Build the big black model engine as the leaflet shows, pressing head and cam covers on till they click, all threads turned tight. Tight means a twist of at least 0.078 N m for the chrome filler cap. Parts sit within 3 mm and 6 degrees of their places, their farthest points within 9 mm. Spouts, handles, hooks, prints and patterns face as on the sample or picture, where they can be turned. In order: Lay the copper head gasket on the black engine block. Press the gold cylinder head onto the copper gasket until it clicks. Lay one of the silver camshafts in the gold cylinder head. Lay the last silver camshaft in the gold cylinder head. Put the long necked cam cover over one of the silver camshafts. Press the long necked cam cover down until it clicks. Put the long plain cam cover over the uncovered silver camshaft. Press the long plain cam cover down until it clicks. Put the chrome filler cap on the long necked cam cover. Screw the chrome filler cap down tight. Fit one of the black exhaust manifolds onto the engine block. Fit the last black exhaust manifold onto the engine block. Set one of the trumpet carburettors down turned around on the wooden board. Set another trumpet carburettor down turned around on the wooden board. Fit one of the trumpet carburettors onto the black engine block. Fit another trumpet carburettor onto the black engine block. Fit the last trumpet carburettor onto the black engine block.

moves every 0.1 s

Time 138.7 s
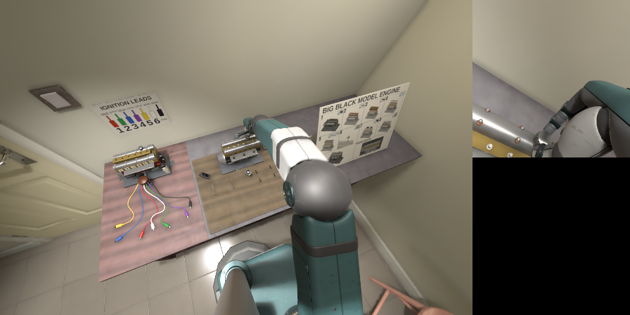C560 R512660377497600502488498599009t516531626i515565626m506545576e532563273 E571560

R500500500t498496500i501504500
Rt491499500i507501500
Rt486503500i513497500
Rt486507500i514493500
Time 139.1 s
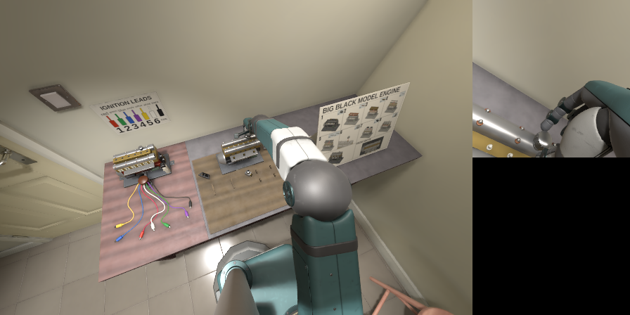C560 R512660377497600502488498599011t506529626i524566626m506545576e532563273 E571560

Rt492508499i508493499
Rt499508499i501493499
Rt504508499i496493499
Rt506506500i496494499
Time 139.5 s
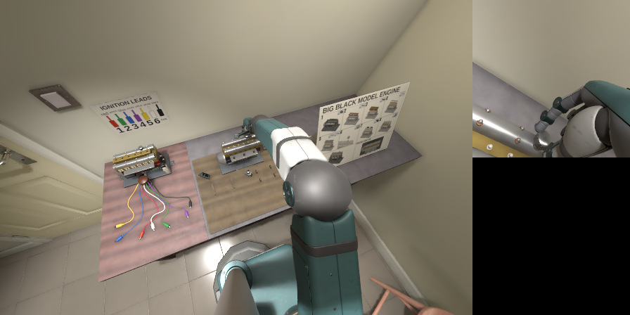C560 R512660377497600502488498599000t503538625i528558625m506545576e532563273 E571560

Rt505503500
Rt505502500i497497499
Rt505501500i496498499
Rt506501500i495498499
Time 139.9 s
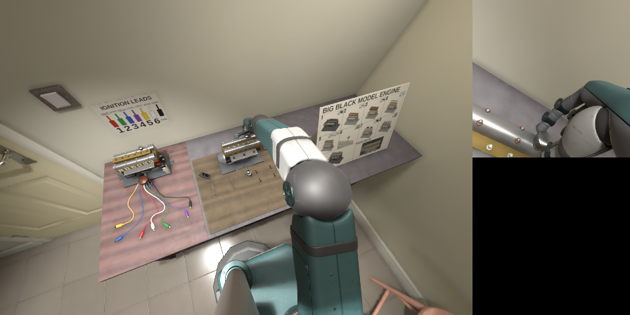C560 R512660377497600502488498599001t505536625i525560626m506545576e532563273 E571560

Rt507501499i495498499
Rt507502499i495498499
Rt508503499i496497499
Ri496497499
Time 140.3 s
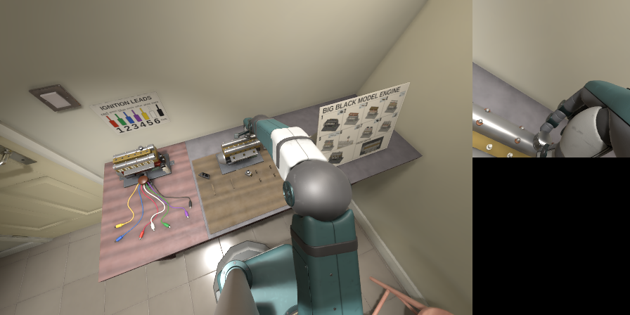C560 R512660377497600502488498599006t510533625i519562626m506545576e532563273 E571560

Rt506504499
Rt503498500i499502500
Rt501495500i500505500
Rt499496500i501505500
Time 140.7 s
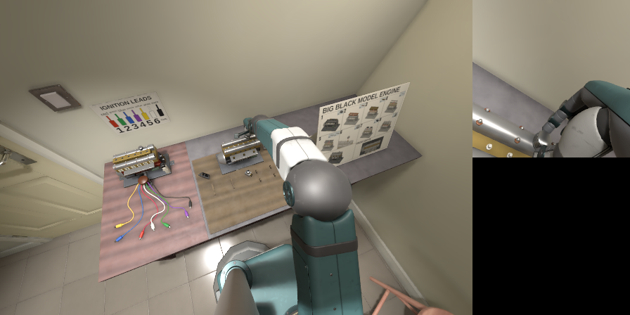C560 R512660377497600502488498599010t513530625i518566626m506545576e532563273 E571560

Rt495498500i505502500
Rt491502500i509498500
Rt489506500i511494500
Rt492507499i508493499
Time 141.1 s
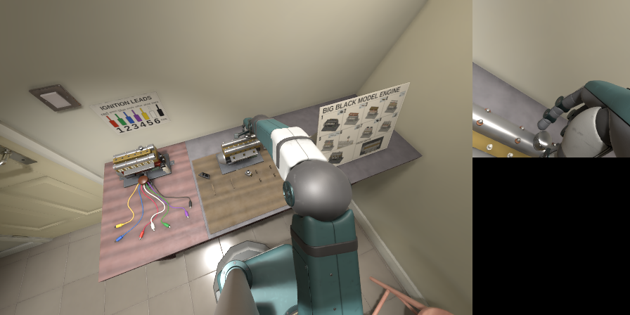C560 R512660377497600502488498599008t503531626i528564626m506545576e532563273 E571560

Rt497507499i503494499
Rt503507500i498494499
Rt505507500i495493499
Rt505504500i496495499
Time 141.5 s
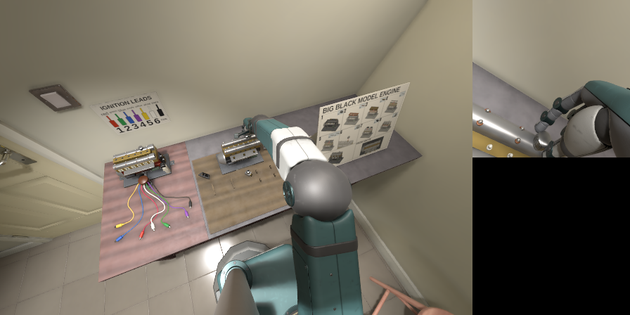C560 R512660377497600502488498599000t503537625i527558626m506545576e532563273 E571560

Rt504503500
Ri498497499
Rt504503500
Rt505503500i498497499
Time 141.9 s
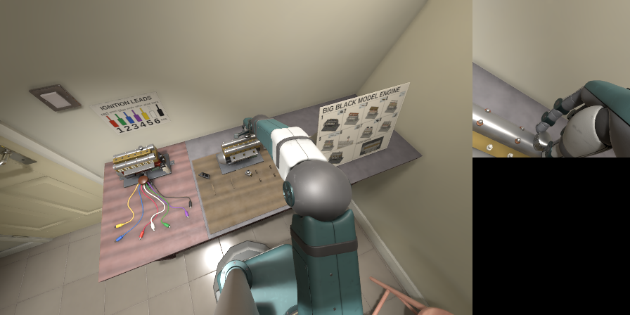C560 R512660377497600502488498599000t504537625i526559626m506545576e532563273 E571560

Rt505502500i498497499
hold
Ri497497499
Rt504503499
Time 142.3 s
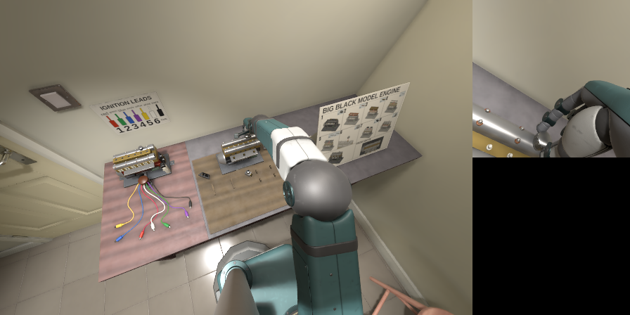C560 R512660377497600502488498599002t505536626i525560626m506545576e532563273 E571560

Rt500499500i500501500
Rt498497500i503503500
Rt497497500
Ri503502500
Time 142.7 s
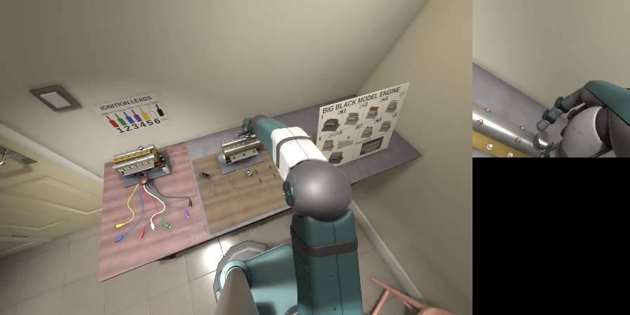C560 R512660377497600502488498599006t503533625i527563626m506545576e532563273 E571560

R500500500t497500500i503500500
Rt497502500i503498500
Rt497503499
Rt500504499i500496499
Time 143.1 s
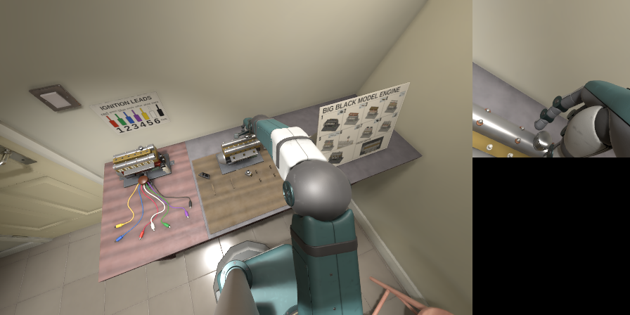C560 R512660377497600502488498599003t500535625i530562626m506545576e532563273 E571560

Rt503505500i498495499
Rt506505500i496494499
Rt506504500i496495499
hold
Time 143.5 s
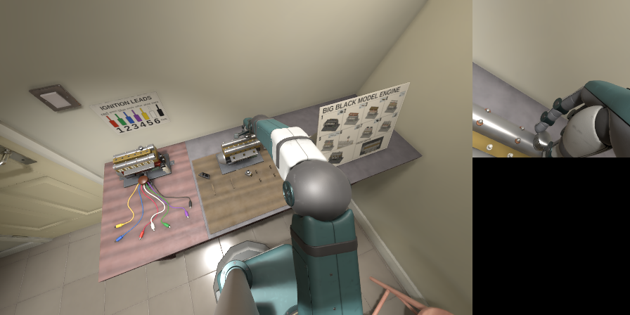C560 R512660377497600502488498599000t504538625i527558626m506545576e532563273 E571560

Ri498497499
hold
Ri498497499
hold
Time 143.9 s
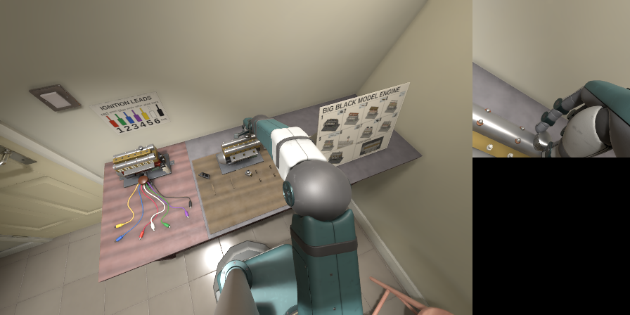C560 R512660377497600502488498599000t504537625i526559626m506545576e532563273 E571560

hold
Rt504503500
hold
Rt503504500i499496499
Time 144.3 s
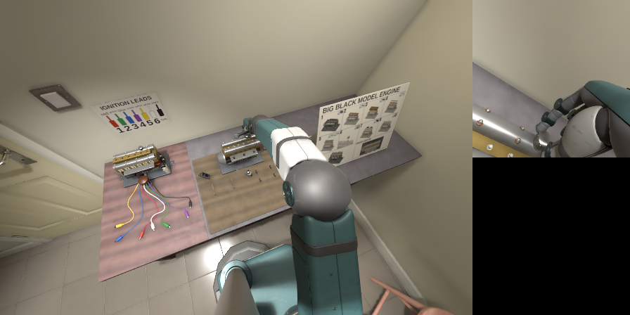C560 R512660377497600502488498599000t504537625i526559626m506545576e532563273 E571560

Rt501502500i500498499
Rt497499500i502501500
Rt496497500i503503500
Rt498496500i501504500
Rt504494500i496506500
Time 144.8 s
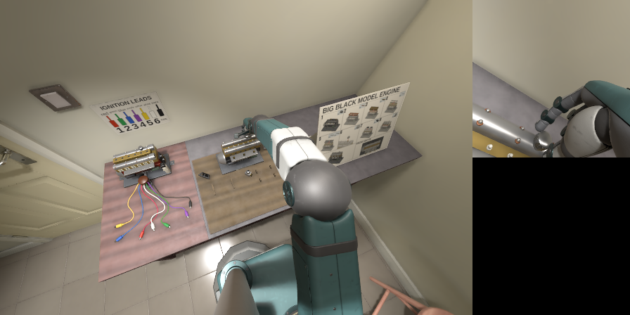C560 R512660377497600502488498599004t501534625i529561626m506545576e532563273 E571560

Rt511493500i491506500
Rt513494500i489505500
Rt499501500i501499500
Rt502499500i497500500m500499499
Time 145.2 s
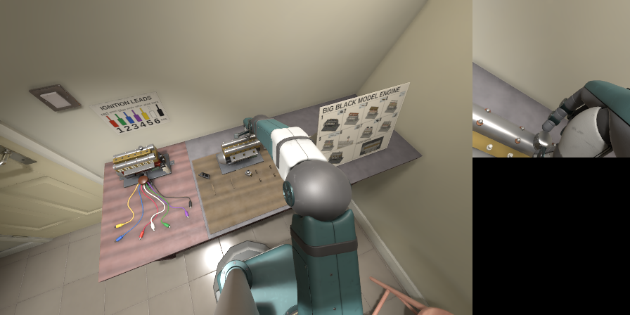C560 R512660377497600502488498599012t512528626i519567626m506545576e532563273 E571560

Rt503498499i497500500
Rt506496499m500499499
Rt504498499
Ri498500499
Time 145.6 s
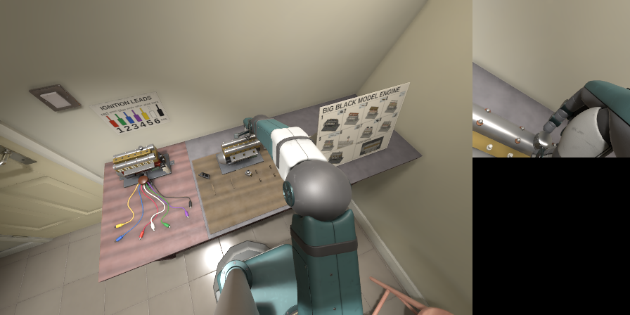C560 R512660377497600502488498599013t515527625i516567626m506544575e532563273 E571560

Rt501504499i499497499
Rt501509498i500492498m500500498
Rt500503500i500499500m500500499
Rt500507499i500495499m500500498
Rt500511497i501490497m500500497
Rt501514496i502487496
Rt501514496i502486496m500500497
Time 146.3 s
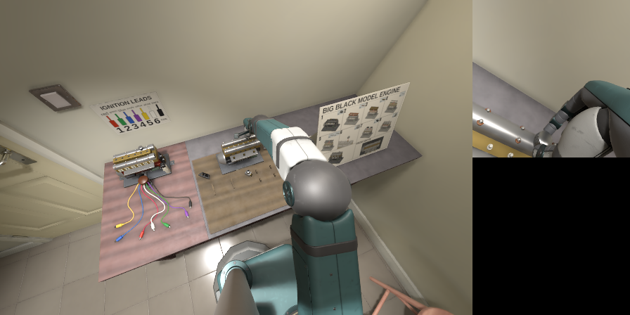C560 R512661377497600502488498599005t515532624i516562625m507544571e532563273 E571560

Rt501506498i501494498m500500503
Rt500495500i500505500m500500504
Rt498495500i501506500m500501505
Rt494497500i506504500m500501504
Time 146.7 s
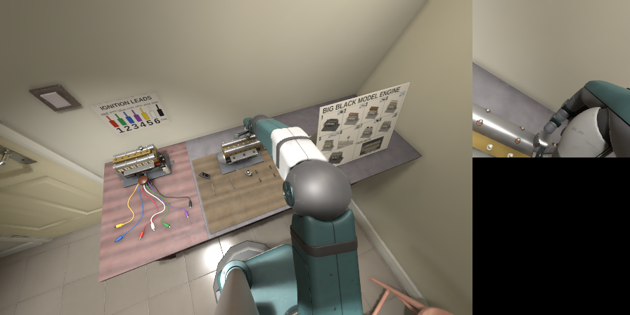C560 R512660377497600502488498599012t515529624i516566625m507544575e532563273 E571560

Rt489502500i511499500
Rt487506500i513494500m500500502
Rt490507500i508493500m500500502
Rt498509500i501491499
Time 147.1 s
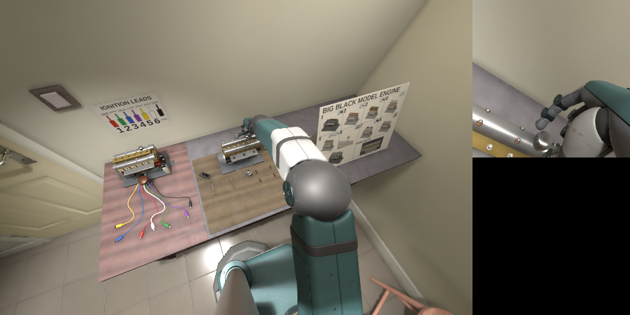C560 R512660377497600502488498599004t501534624i529561625m507544578e532563273 E571560

Rt506512499i495488498
Rt511513498i494487496m500501501
Rt512507499i495491497
hold
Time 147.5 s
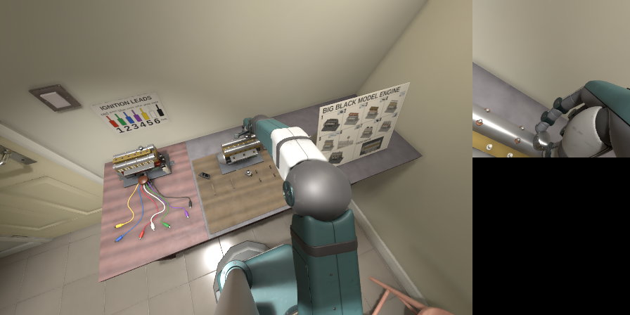C560 R512660377497600502489498599000t505538624i527558625m507545579e532563273 E571560

Rt511507498i495491496
Rt511508497i495491496m499500501
Rt511509496i494490495
Rt511510496i494490495
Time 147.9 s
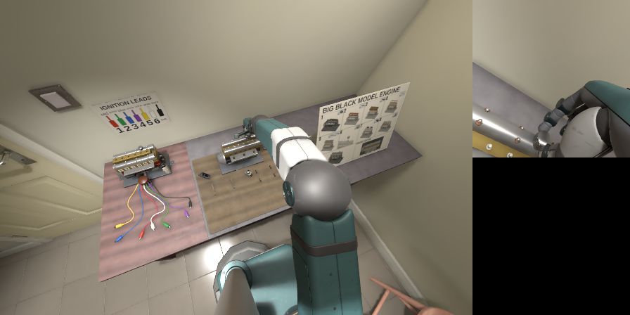C560 R512661377497600502488498599003t509534624i522560625m506545580e532563273 E571560

Rt511512496
Ri497488496
Rt508514495
Rt503498499i497502500
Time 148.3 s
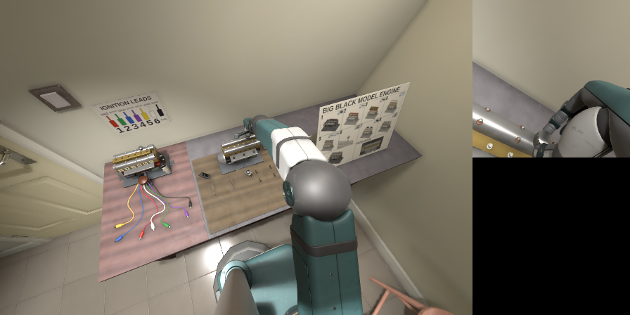C560 R512661377497600501488498599006t515533624i516562625m506545580e532563273 E571560

Rt502495500i498505500
Rt501495500i499505500
Rt497497500i503504500
Rt490500500i509500500
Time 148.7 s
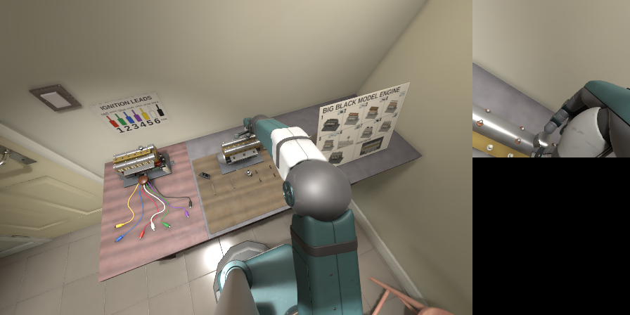C560 R512660377497600502488498599013t515528624i517567625m506545580e532563273 E571560

Rt485505500i513496500
Rt486507500i512494500
Rt495509499i506492499
Rt504511499i498490498
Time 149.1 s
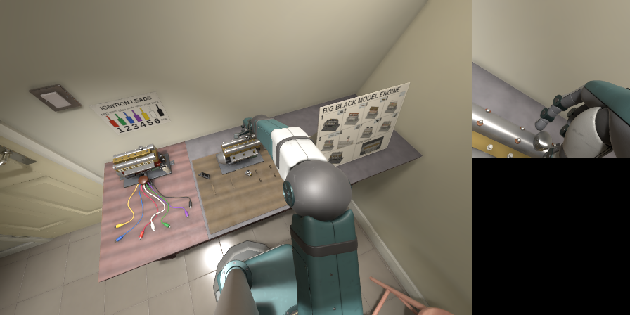C560 R512660377497600502488498599002t501535624i530560625m506545580e532563273 E571560

Rt510513498i493487496
Rt512508499i494490497
hold
Ri496491497
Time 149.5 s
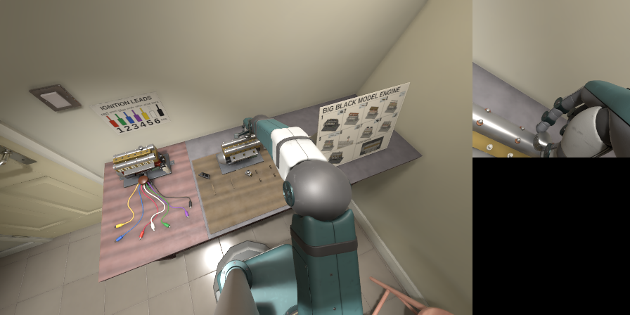C560 R512660377497600502488498599001t506536624i526558625m506545580e532563273 E571560

Rt510509497i495491496
Rt510510497i494490496
Rt511510496i494490495
Rt511512496
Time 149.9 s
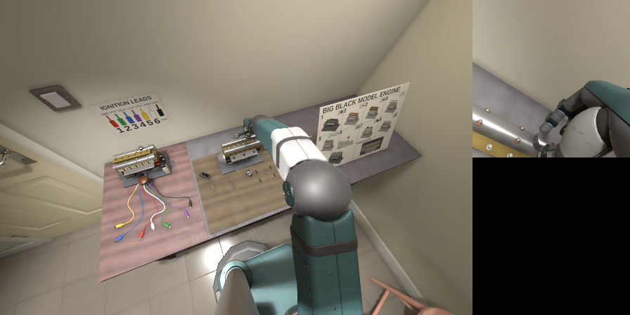C560 R512660377497600502488498599005t510534624i520561625m506545580e532563273 E571560

Rt511513495i497488495
hold
Rt504499499i497501500
Rt502497500i498504500
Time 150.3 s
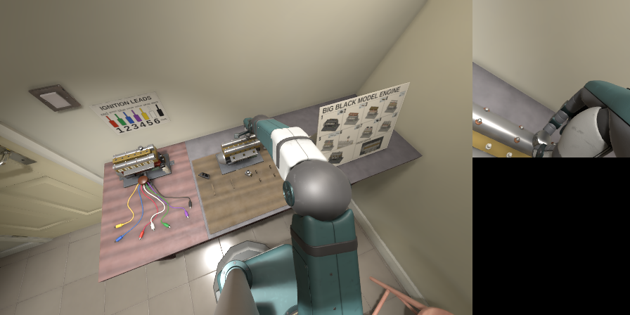C560 R512661377497600502489498599008t516531624i516563625m506545580e532563273 E571560

Rt502495500i499505500
Rt499497500i501504500
Rt493499500i507502500
Rt487503500i512498500
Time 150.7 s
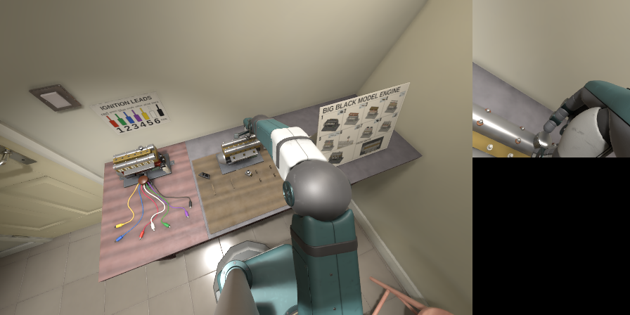C560 R512660377497600502488498599013t512528624i519567625m506545580e532563273 E571560

Rt485506500i513494500
Rt491508500i508493500
Rt500510499i501490499
Rt508513498i495488497
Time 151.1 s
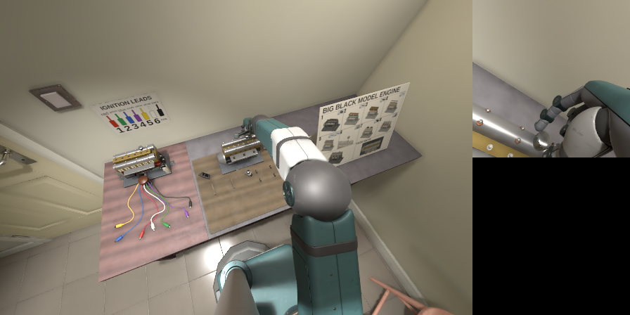C560 R512660377497600502488498599000t503537624i529558624m506545580e532563273 E571560

Rt510513498i493487496
Rt511507499i495491497
Ri495491497
Rt511508498i495491496
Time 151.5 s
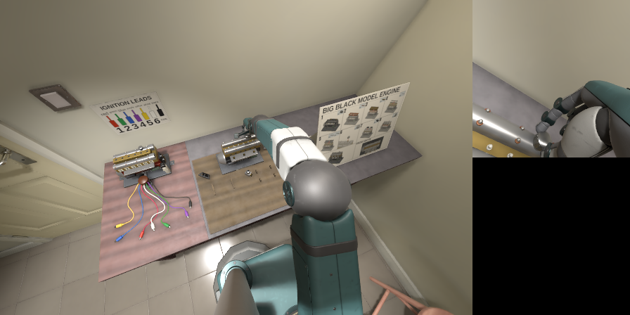C560 R512660377497600502488498599001t506536625i526558625m506545580e532563273 E571560

Rt511509497i494491496
Rt511510496i494490495
Rt511511495i495489495
Rt510513495i496489495
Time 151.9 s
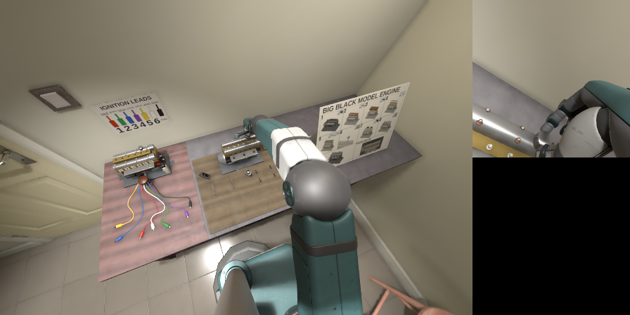C560 R512661377497600502488498599005t512533624i519561625m506545580e532563273 E571560

Rt509514495i498488496
hold
Rt502498500i498503500
Rt501495500i498505500
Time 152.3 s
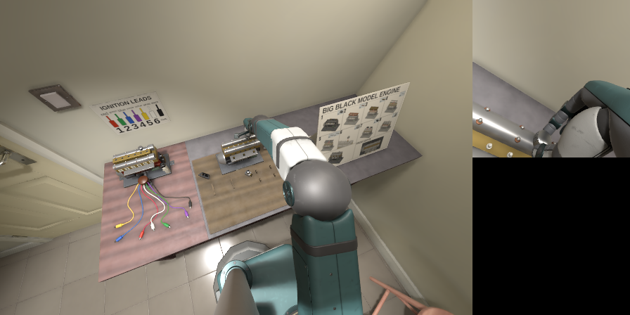C560 R512661377497600502488498599008t516531624i516563625m506545580e532563273 E571560

Rt500495500i499505500
Rt495497500i504503500
Rt489501500i510500500
Rt485505500i513496500
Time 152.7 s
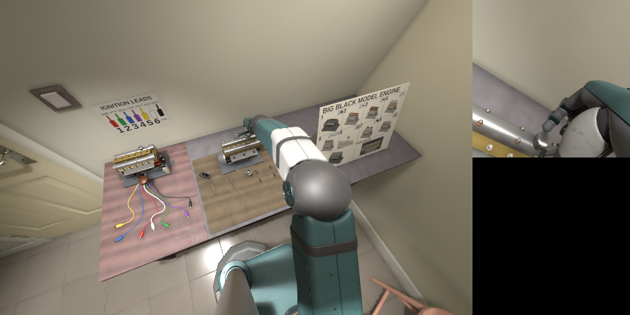C560 R512660377497600502488498599012t509528624i522566625m506545580e532563273 E571560

Rt489508500i511493500
Rt496509499i504492499
Rt505512499i497489498
Rt510513498i493487496
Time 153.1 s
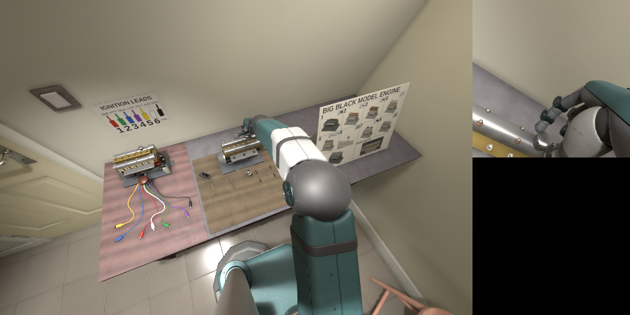C560 R512660377497600502488498599000t503538624i528558624m506545580e532563273 E571560

Rt512508499i495490497
Ri496491497
Ri496491496
Rt511509497i495491496
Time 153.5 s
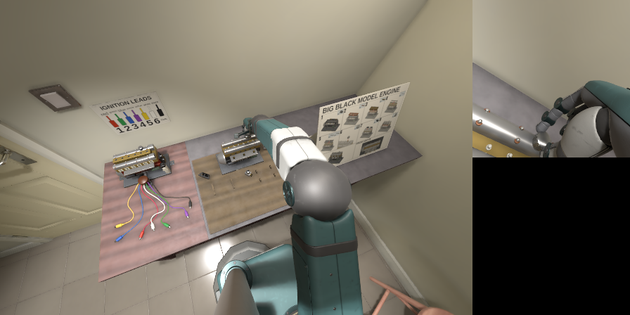C560 R512660377497600502488498599001t506536625i526559625m506545580e532563273 E571560

Rt511510496i494490495
Rt511511496i494490496
Rt511512495i495489495
Ri496488496
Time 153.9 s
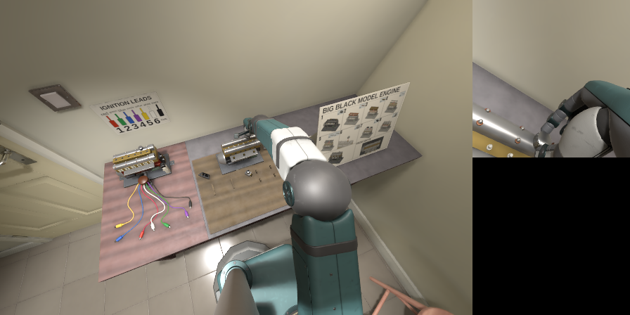C560 R512661377497600502488498599006t513532625i518562625m506545580e532563273 E571560

Rt508514495
Rt503500500i498501500
Rt501496500i499504500
Rt500495500i499505500
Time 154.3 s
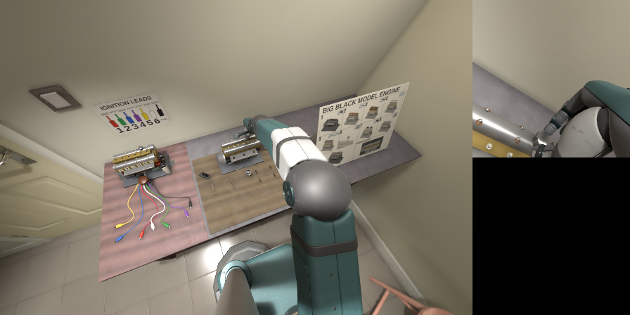C560 R512660377497600502488498599010t516530625i515564625m506545580e532563273 E571560

Rt497497500i502504500
Rt491499500i508501500
Rt486504500i513497500
Rt486507500i513494500
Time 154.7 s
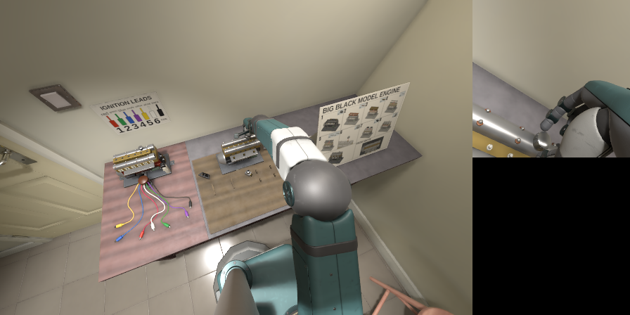C560 R512660377497600502488498599011t506529625i525565625m506545580e532563273 E571560

Rt493508499i507493499
Rt502511499i499490498
Rt509513498i494487497
Rt510513498i493487496
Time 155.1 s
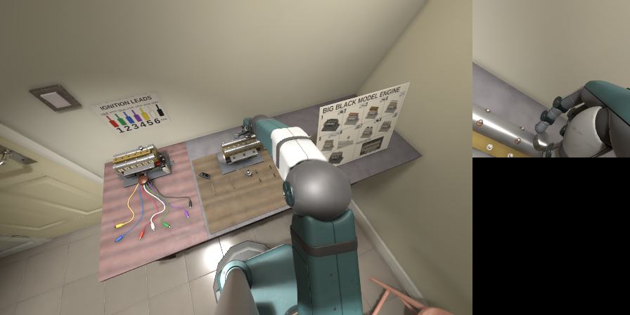C560 R512660377497600502488498599000t503538624i527557625m506545580e532563273 E571560

Rt511507499i495491497
hold
Rt512508498i495491496
Rt512509497i495491496
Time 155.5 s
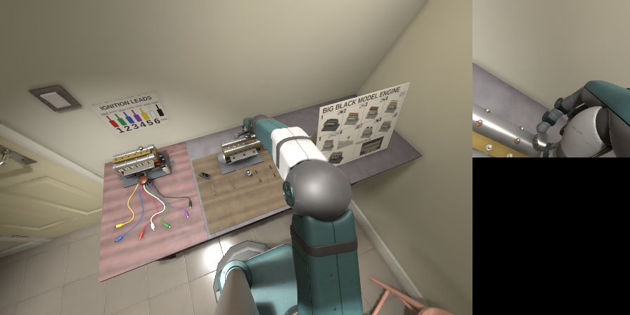C560 R512660377497600502488498599002t507535625i524559625m506545580e532563273 E571560

Rt511510496i494490495
Rt511512495i495489495
Rt510513495i495488495
Rt509514495
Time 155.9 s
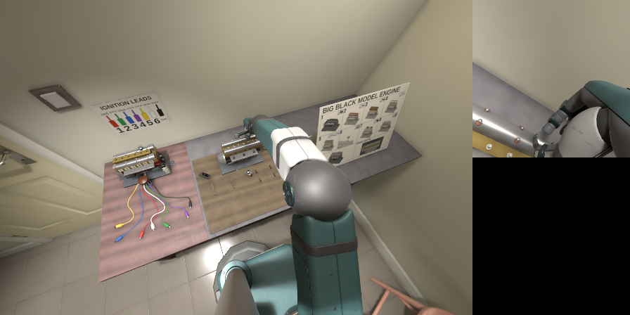C560 R512661377497600502489498599006t514532624i516562625m506545580e532563273 E571560

Ri500487496
Rt502498499i500503500
Rt500495499i499506500
Rt499495500i500505500
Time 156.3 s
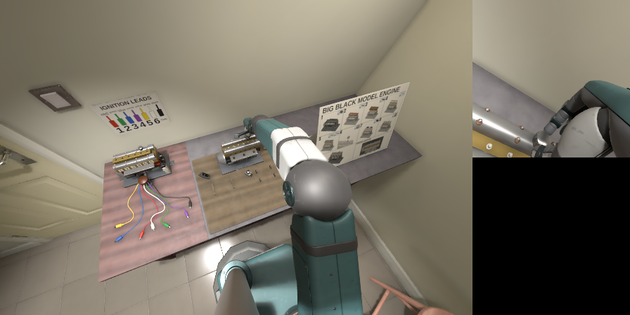C560 R512661377497600502488498599011t516529624i515565625m506545580e532563273 E571560

Rt493498500i505503500
Rt488502500i511498500
Rt485506500i513495500
Rt490508500i510493500
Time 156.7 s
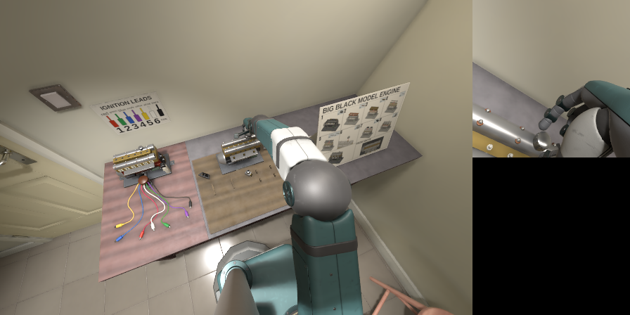C560 R512660377497600502488498599009t503531624i527564625m506545580e532563273 E571560

Rt498509500i502491499
Rt507512499i496488498
Rt510513498i493487496
Rt511508499i495491497
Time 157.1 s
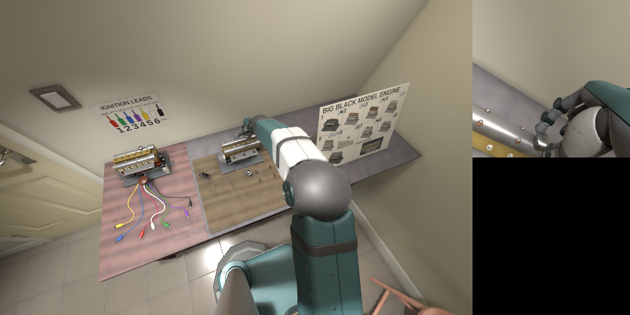C560 R512660377497600502488498599000t504538624i527558625m506545580e532563273 E571560

Rt511507499
Rt511508498i495491496
Rt511509497
Rt511510496i494490495
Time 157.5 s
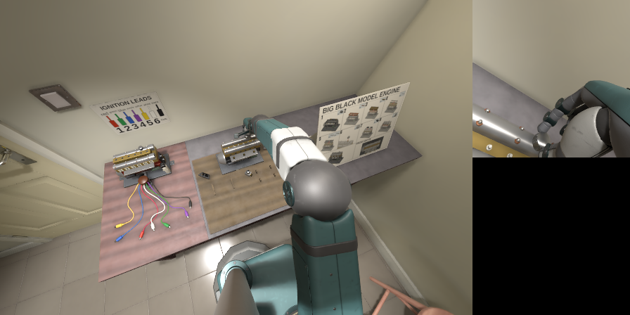C560 R512660377497600502488498599003t507535625i523560625m506545580e532563273 E571560

Rt511511495i495489495
Rt511512495i495489495
Ri497488496
Rt509514496
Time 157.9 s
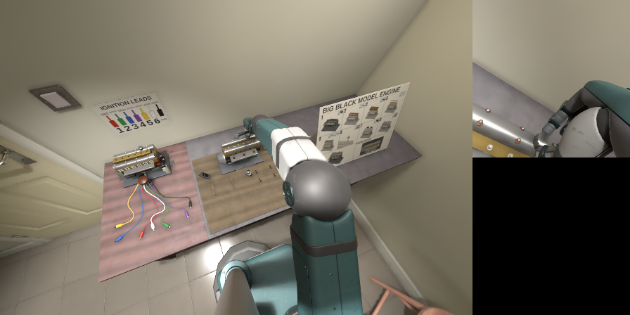C560 R512661377497600502488498599006t512532624i517562625m506545580e532563273 E571560

Rt505499500i498502500
Rt505496500i498505500
Rt504495500i498505500
Rt498497500i502504500
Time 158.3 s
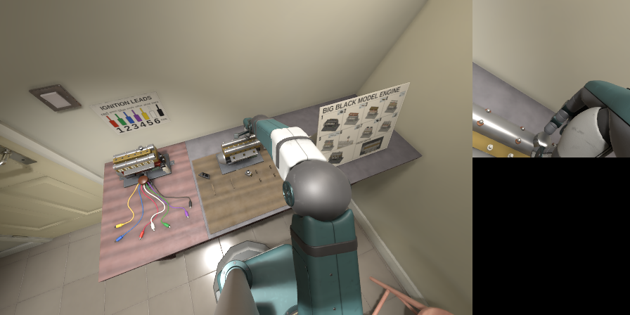C560 R512660377497600502488498599012t516528624i515566625m506545580e532563273 E571560

Rt490500500i509500500
Rt486505500i513496500
Rt487507500i512494500
Rt495509500i506492499
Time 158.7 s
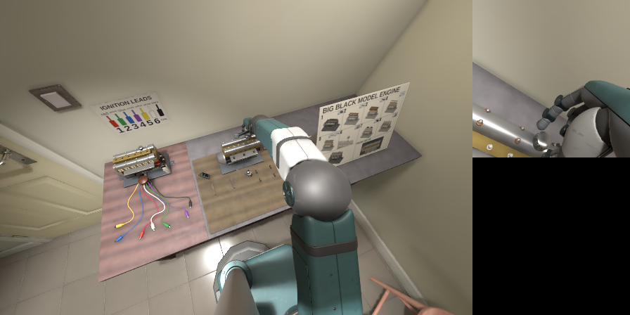C560 R512660377497600502488498599006t501532624i529562625m506545580e532563273 E571560

Rt504511499i499490498
Rt510514498i494487496
Rt512508499i494490497
hold
Ri495491497
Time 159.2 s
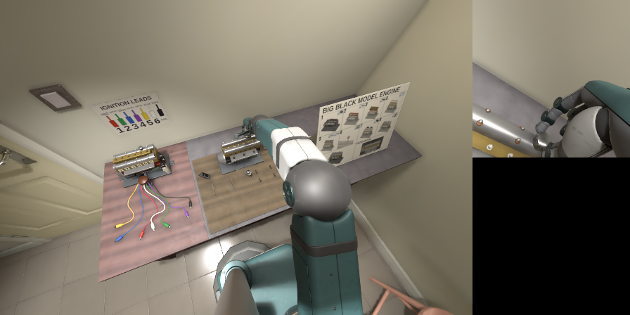C560 R512660377497600502488498599000t504538624i527558625m506545580e532563273 E571560

Rt511508498i494491496
Rt512508497
Rt513509496i494490495
Rt514510496i495490496
